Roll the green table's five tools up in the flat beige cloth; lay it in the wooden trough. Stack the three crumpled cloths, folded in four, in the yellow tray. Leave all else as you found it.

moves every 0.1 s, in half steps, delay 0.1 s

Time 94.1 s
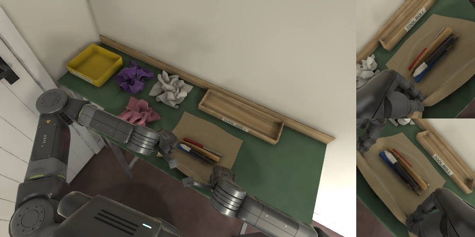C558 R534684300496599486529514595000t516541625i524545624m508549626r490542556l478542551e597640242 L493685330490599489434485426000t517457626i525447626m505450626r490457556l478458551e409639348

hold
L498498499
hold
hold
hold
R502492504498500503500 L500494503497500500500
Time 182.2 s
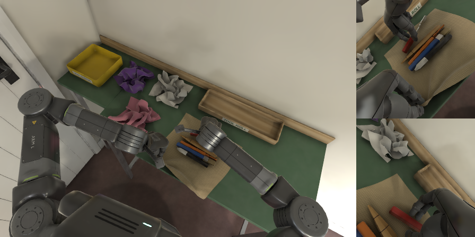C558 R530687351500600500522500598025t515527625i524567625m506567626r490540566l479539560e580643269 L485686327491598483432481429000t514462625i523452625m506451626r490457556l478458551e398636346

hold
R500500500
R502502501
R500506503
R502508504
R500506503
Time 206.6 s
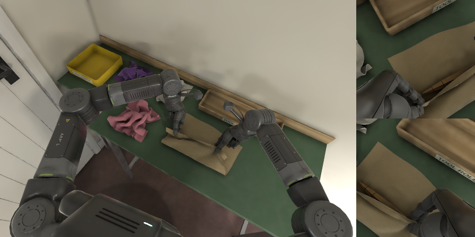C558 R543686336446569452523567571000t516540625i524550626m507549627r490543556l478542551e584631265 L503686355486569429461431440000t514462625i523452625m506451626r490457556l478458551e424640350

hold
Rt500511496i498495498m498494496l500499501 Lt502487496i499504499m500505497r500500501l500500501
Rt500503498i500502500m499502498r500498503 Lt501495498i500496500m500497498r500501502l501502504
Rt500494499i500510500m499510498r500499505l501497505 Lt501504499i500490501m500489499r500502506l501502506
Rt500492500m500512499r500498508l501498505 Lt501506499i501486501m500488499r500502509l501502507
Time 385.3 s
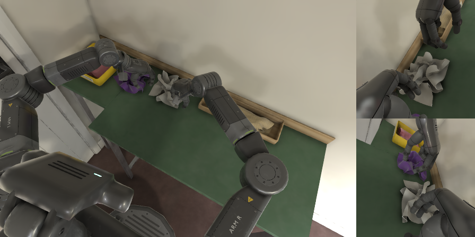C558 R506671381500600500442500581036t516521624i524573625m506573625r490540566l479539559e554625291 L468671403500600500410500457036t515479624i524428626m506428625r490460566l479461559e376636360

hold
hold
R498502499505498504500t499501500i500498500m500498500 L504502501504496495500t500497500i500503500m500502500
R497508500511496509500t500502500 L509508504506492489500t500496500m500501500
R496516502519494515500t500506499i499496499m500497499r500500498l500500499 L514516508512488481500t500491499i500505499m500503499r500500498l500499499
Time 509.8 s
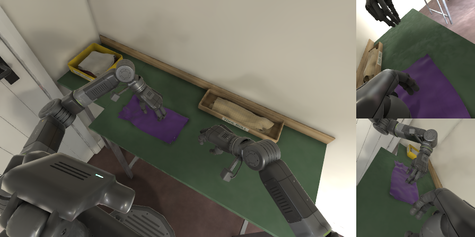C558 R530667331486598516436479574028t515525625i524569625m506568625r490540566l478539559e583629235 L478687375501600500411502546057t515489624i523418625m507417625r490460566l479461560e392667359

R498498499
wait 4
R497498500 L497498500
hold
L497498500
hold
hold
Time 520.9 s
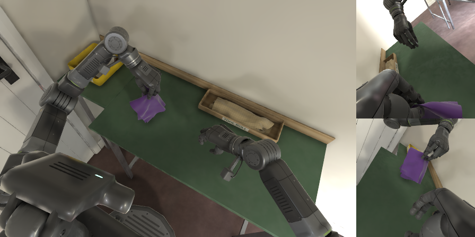C558 R530667331486598516436479574028t515525625i524569625m506568625r490540566l478539559e583629235 L477655375502600500411502546000t515465625i523451625m502454625r490457556l478458551e398651364

L457482513500476500500
L447480517500470503500
L441478521500468503500
L443478519502468501500
L441482521500468500500e440488487
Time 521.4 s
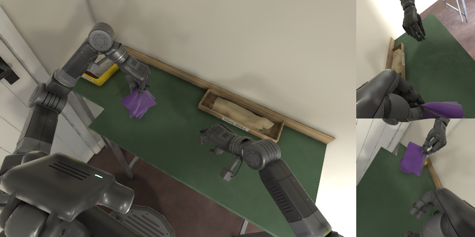C558 R530667331486598516436479574028t515525625i524569625m506568625r490540566l478539559e583629235 L465651380500600500403500525000t515465625i523451625m502454625r490457556l478458551e386649363

L440490522500468500500
L439494524500466500500
L439496524500466500500
L439498524500468500500
L438498525500468500500
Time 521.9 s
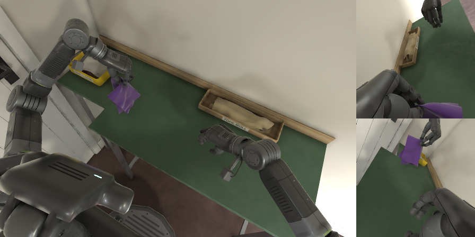C558 R530667331486598516436479574028t515525625i524569625m506568625r490540566l478539559e583629235 L452649385500600500400500499000t515465625i523451625m502454625r490457556l478458551e374648359

L438498525500468500500
L439498524502468501500
L442498523502468501500
L441496525500466500500
L441498525500468500500
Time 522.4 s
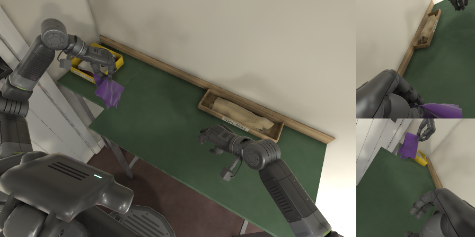C558 R530667331486598516436479574028t515525625i524569625m506568625r490540566l478539559e583629235 L436649392500600501404500471000t515465625i523451625m502454625r490457556l478458551e361647352

L439498524500468500500
L439498524500468500500
L438498525500468500500
L439498531502470501500
L439500534502472501500
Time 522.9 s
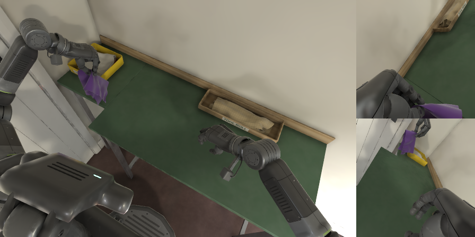C558 R530667331486598516436479574028t515525625i524569625m506568625r490540566l478539559e583629235 L419649399501600500418500443000t515465625i523451625m502454625r490457556l478458551e350644344

L439502537500474500500
L438502538500474500500
L438502538500476500500
L438502538502476501500
L440504539500476503500
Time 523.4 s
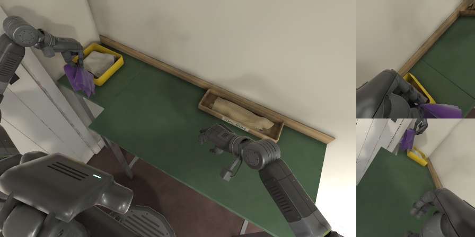C558 R530667331486598516436479574028t515525625i524569625m506568625r490540566l478539559e583629235 L403651409501600500433500426000t515465625i523451625m502454625r490457556l478458551e345643340

L442504539499476502500
L451510538499478502500
L461516538499480502500
L474518531499486502500
L484512521499492502500
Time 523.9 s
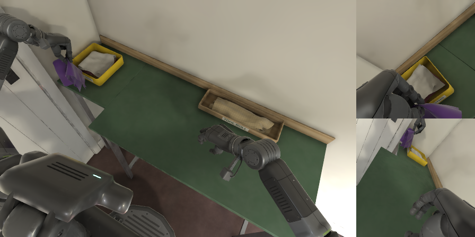C558 R530667331486598516436479574028t515525625i524569625m506568625r490540566l478539559e583629235 L391653419500600499447499415000t515465625i523451625m502454625r490457556l478458551e346643340

L493504510502496501500
L499498502502498501500
hold
hold
hold
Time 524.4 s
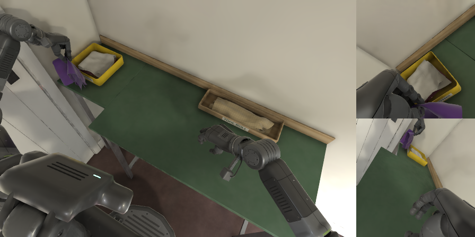C558 R530667331486598516436479574028t515525625i524569625m506568625r490540566l478539559e583629235 L389655422499600498451498413000t515465625i523451625m502454625r490457556l478458551e347643341

hold
hold
L504496495
hold
hold
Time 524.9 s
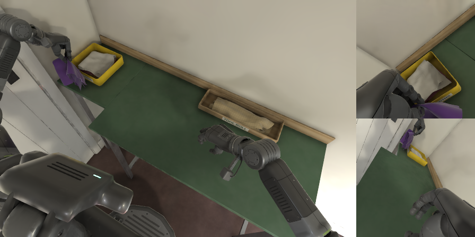C558 R530667331486598516436479574028t515525625i524569625m506568625r490540566l478539559e583629235 L389655422499600499451498413000t515465625i523451625m502454625r490457556l478458551e347643341

hold
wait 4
L505498504e505496506
L508500509497500500500e513498513
L514502518496500502500
L517504523495500504500
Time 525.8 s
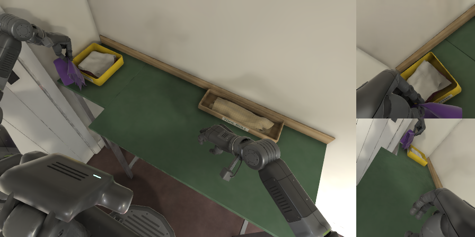C558 R530667331487598516436479574028t515525625i524569625m506568625r490540566l478539559e583629235 L390656423499600497451497413000t515465625i523451625m502454625r490457556l478458551e349643344

L518506526495500504500
L518506526495500504500
L516508525495500504500
L516508525495500504500
L516508525495500504500
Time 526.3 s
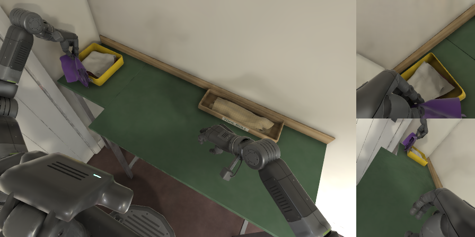C558 R530667331486598516436479574028t515525625i524569625m506568625r490540566l478539559e583629235 L394658430496600493451492413000t515465625i523451625m502454625r490457556l478458551e357644350

L518508526495500504500
L518512526496500505500
L516512525496500505500
L516512522
L514514521496500502500
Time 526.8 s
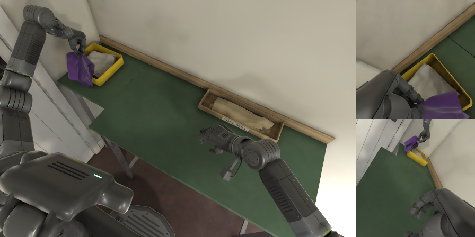C558 R530667331486598516436479574028t515525625i524569625m506568625r490540566l478539559e583629235 L398662437493599487451485414000t515465625i523451625m502454625r490457556l478458551e369643357

L514514521
L513512520499500502500
L510510513499500502500
L507504508
L503500502
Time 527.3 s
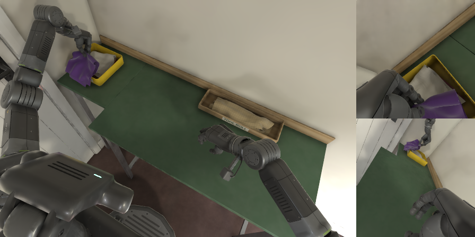C558 R530667331486598516436479574028t515525625i524569625m506568625r490540566l478539559e583629235 L401666442492598485451483415000t515465625i523451625m502454625r490457556l478458551e375642360

hold
hold
hold
hold
hold
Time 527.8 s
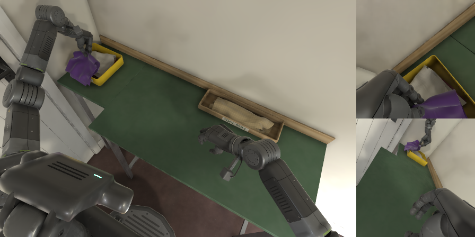C558 R530667331486598516436479574028t515525625i524569625m506568625r490540566l478539559e583629235 L401666443492599485451483414000t515465625i523451625m502454625r490457556l478458551e376642360

hold
hold
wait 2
L502502501
L505506506
L510512513
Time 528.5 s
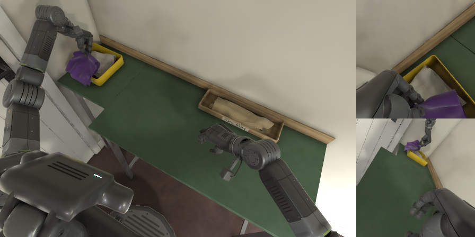C558 R530667331486598516436479574028t515525625i524569625m506568625r490540566l478539559e583629235 L401666443492599485451483414000t515465625i523451625m502454625r490457556l478458551e377642360

L512514517
L512516517
L512514517503500500500
L513512520506498499500i498509496
L513512520507500498500
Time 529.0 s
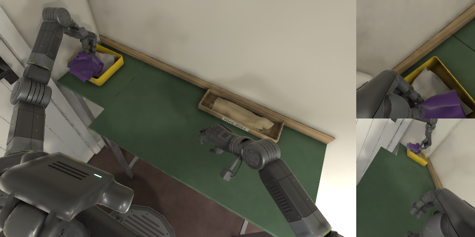C558 R530667331486598516436479574028t515525625i524569625m506568625r490540566l478539559e583629235 L404671448492599486451484414000t515465625i523451625m502454625r490457556l478458551e383641362

L513512520508500496500
L514512521509500494500
L514510521509500494500
L514510521509500494500
L514508518509500494500
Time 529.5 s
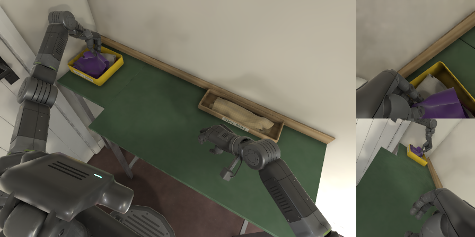C558 R530667331486598516436479574028t515525625i524569625m506568625r490540566l478539559e583629235 L407674454495600491451490413000t516464625i523450626m503454625r490457556l478458551e386641363

L511508516511500496500
L509506512508500496500
L507502508505500496500
hold
hold
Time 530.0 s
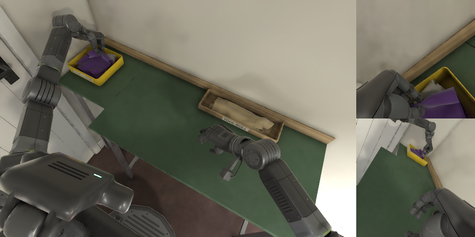C558 R530667331486598516436479574028t515525625i524569625m506568625r490540566l478539559e583629235 L410677458499600498451498413000t516464625i523450626m503454625r490457556l478458551e389642364

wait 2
L500498497
Li498510496
Lt501486495i499504498m503502498r500501502l500501501
Lt500498498i500491501m503491500r500502506l501501503
Lt499507499i500486500m503483500r500504507l501502507
Lt498510500i500485501m502482500r500502508l500501505
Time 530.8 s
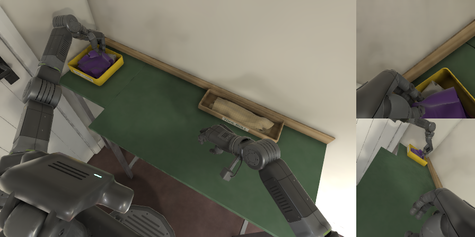C558 R530667331486598516436479574028t515525625i524569625m506568625r490540566l478539559e583629235 L410677459499600498451498413000t517463624i524447626m505451625r490458558l478459552e389642364

Li500490499l500501503
Li499496499m500495500l500500502
Lt500501500
Li500501500l500500502
L501498498
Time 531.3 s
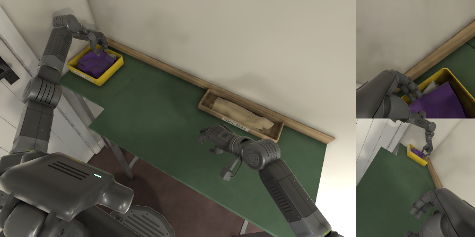C558 R530667331486598516436479574028t515525625i524569625m506568625r490540566l478539559e583629235 L410677459499600498451498413023t515472624i523434625m506434625r490460566l478461558e389642364

hold
L501498498l501500501
L500496500
hold
L501498498
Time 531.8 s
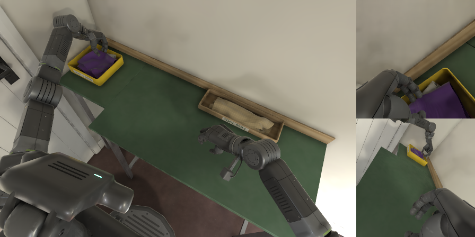C558 R530667331486598516436479574028t515525625i524569625m506568625r490540566l478539559e583629235 L410677459499600498451498413023t515472624i524435625m506434625r490460566l479461560e390641364

hold
L502498497
L501498498
hold
hold
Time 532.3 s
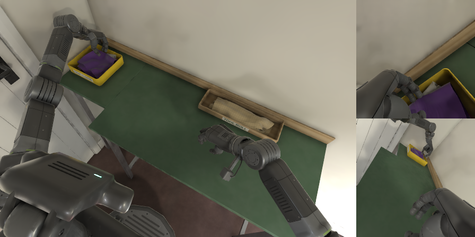C558 R530667331486598516436479574028t515525625i524569625m506568625r490540566l478539559e583629235 L411677459499600498451498413023t515472624i524435625m506434625r490460566l479461560e391641364

L501496496
hold
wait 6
L500488497
L499478494
L499462494
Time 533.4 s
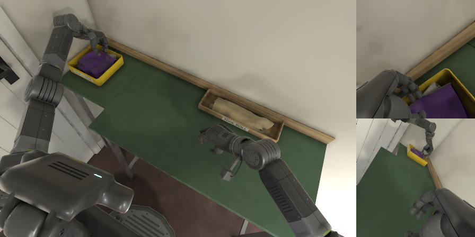C558 R530667331486598516436479574028t515525625i524569625m506568625r490540566l478539559e583629235 L411676459499600498451498413023t515472624i524435625m506434625r490460566l479461560e391640364

L498454493
L500452490503500500500
L499456489
L496466489501500498500
L496474492501500498500
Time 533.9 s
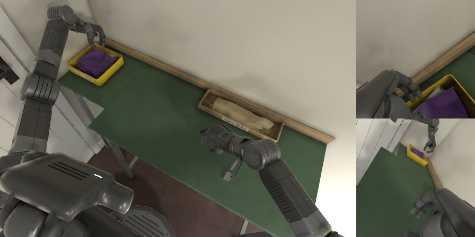C558 R530667331486598516436479574028t515525625i524569625m506568625r490540566l478539559e583629235 L410666458500600500451500413023t515472624i524435625m506434625r490460566l479461560e389637364

hold
L501494496
hold
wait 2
L497488485t500503500i500496500m500497500
L493480470t500509500i500491500m500491500
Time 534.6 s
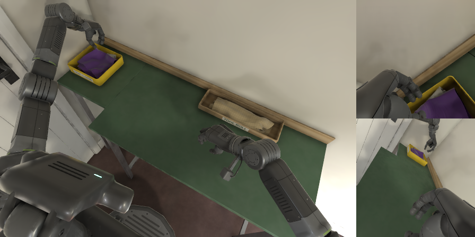C558 R530667331486598516436479574028t515525625i524569625m506568625r490540566l478539559e583629235 L410664458500600500451500413023t515472624i524435625m506434625r490460566l479461560e387637364

L488470453t500514500i500486500m500486500e435524480
L486464439t500516500i500484500m500484500
L485466428501500498500i500489500
L487472425
L486480423501500498500
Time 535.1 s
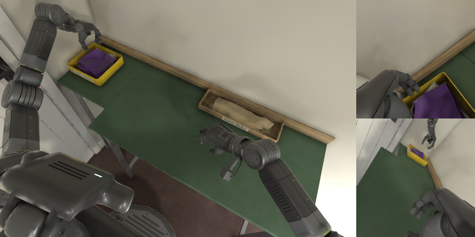C558 R530667331486598516436479574028t515525625i524569625m506568625r490540566l478539559e583629235 L407657444500600501451501413058t515489624i524417625m506416625r490460566l479461560e369644357

L487482422501500498500
L485484421502500497500
L487486422502500497500
L486488426502500497500
L488488433
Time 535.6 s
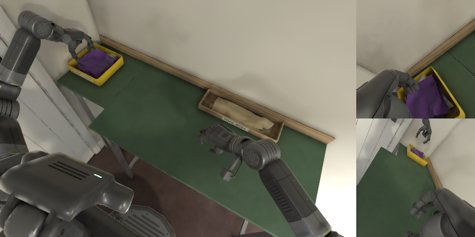C558 R530667331486598516436479574028t515525625i524569625m506568625r490540566l478539559e583629235 L404654425501600504451504413060t515491624i524416625m506415625r490460566l479461560e351645346

L490490447
L494490462501500498500
L497494480
hold
hold
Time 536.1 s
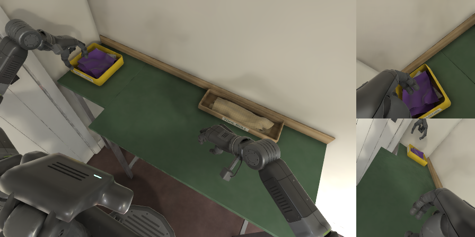C558 R530667331486598516436479574028t515525625i524569625m506568625r490540566l478539559e583629235 L402653416502600505451506413060t515491624i524416625m506415625r490460566l479461560e345643340

hold
hold
hold
L500496500
hold
hold
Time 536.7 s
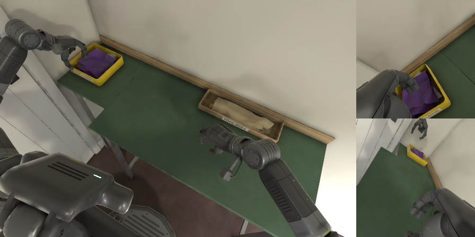C558 R530667331486598516436479574028t515525625i524569625m506568625r490540566l478539559e583629235 L402653416503600505451505413060t515491624i524416625m506415625r490460566l479461560e345643340

hold
hold
hold
hold
hold
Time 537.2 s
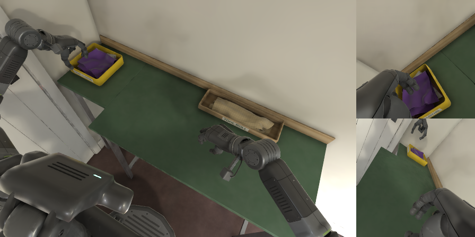C558 R530667331486598516436479574028t515525625i524569625m506568625r490540566l478539559e583629235 L402653416503600505451505413060t515491624i524416625m506415625r490460566l479461560e345643340

hold
hold
hold
hold
hold
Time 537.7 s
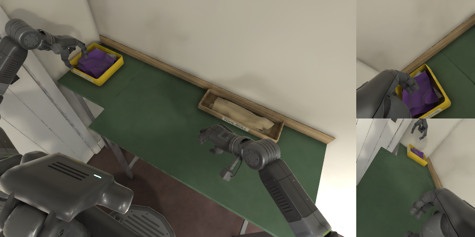C558 R530667331486598516436479574028t515525625i524569625m506568625r490540566l478539559e583629235 L402653416503600505451505413060t515491624i524416625m506415625r490460566l479461560e345643340

done
